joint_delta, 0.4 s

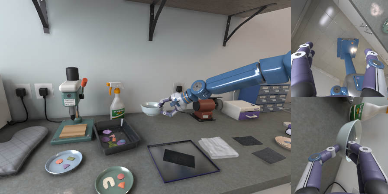R joints 147 56 80 -17 -13 -37, 684 -561 93, 78 0 -62, 62 -3 78, 0, tips 0 -7 144, 12 11 146, -12 10 146. L joints 161 0 73 0 -88 90, 548 225 310, 0 0 -100, 0 -100 0, 126, tips 0 75 145, 12 -74 147, -12 -74 147. Torso joints 685. Camera 364 84 380, 53 -80 -29, -82 -56 5

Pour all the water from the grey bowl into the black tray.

R487459528756468241499t500528482i500477487m500478488 L501501502500501500500
